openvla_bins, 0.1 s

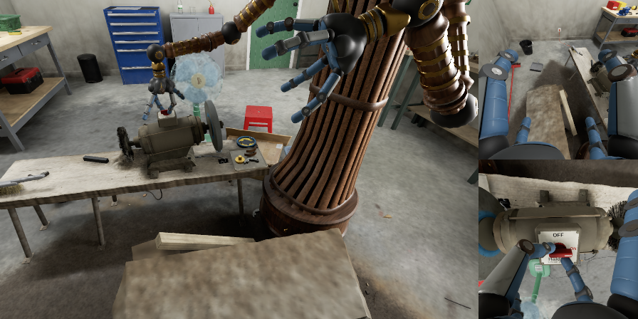R -392 -266 1272, -2 80 60, -88 -30 36, 23, tips 0 -22 179, 146 0 158, 0 21 179, -146 0 158. L 93 -197 542, -88 37 30, -35 -93 12, 195, tips 0 110 179, 110 0 179, 0 -110 179, -110 0 179. Base. Camera 1313, 2 -80 -60

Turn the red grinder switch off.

128 129 127 129 105 110 28 128 128 128 128 128 128 128 128 128 128 128 128 128 128 128 128 128 128 255 128 128 128 128 128 128 128 128 128 128 128 128 128 128 128
